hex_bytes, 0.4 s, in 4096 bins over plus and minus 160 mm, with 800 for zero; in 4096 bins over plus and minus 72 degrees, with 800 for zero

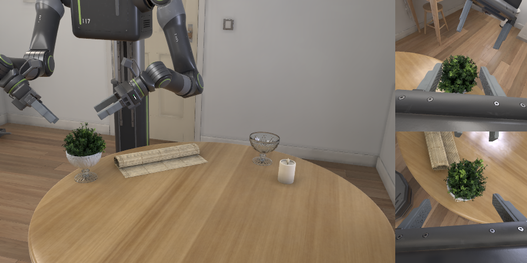R -427 360 1090, 71 71 -4, 26 -32 -91, 110. L -282 335 1095, -81 50 -32, -37 -1 93, 66. Camera 548, 1 34 94, 100 -3 0

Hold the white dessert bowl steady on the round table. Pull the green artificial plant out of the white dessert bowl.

70C71F91E6CC9119C80008157FB7FB7F27F680B654
